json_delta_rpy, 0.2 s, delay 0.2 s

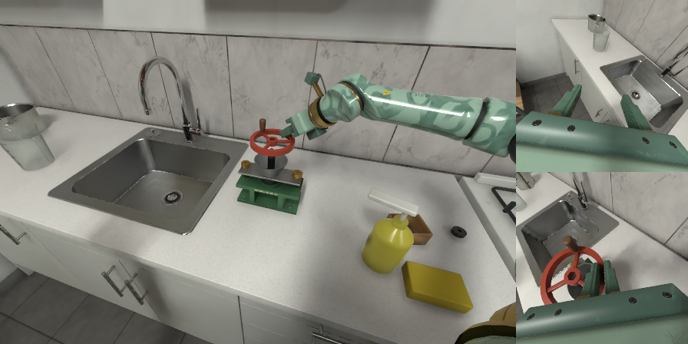R 598 -370 1100, 73 17 -66, 23 -97 0, 10. L 545 286 1170, 86 7 -50, 9 -100 1, 72. Base. Head -28 38. Camera 138 -40 1400, 70 -36 -62, -46 -89 0

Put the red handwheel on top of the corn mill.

{"right": {"position": {"x": -0.1, "y": -0.2, "z": -9.1}, "rotation": {"roll": 0.0, "pitch": 0.5, "yaw": 0.0}, "grip": 0.00}}
